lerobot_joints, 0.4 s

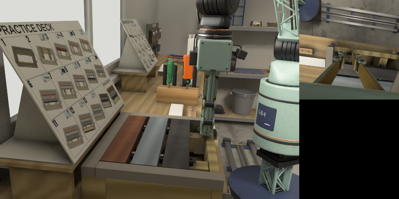R joints -30 41 91 0 47 59, 759 419 98, 0 0 -100, 49 87 0, 23. Torso joints 17. Base. Camera 1185 1057 388, -35 -89 -28, -93 36 3
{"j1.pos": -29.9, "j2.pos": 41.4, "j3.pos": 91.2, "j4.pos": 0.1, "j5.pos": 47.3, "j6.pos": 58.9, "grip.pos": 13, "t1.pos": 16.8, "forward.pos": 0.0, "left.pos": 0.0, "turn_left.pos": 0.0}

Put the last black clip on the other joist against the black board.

{"j1.pos": -29.7, "j2.pos": 41.7, "j3.pos": 91.0, "j4.pos": 0.1, "j5.pos": 47.4, "j6.pos": 59.1, "grip.pos": 0, "t1.pos": 16.8, "forward.pos": 0.0, "left.pos": 0.1, "turn_left.pos": 0.0}
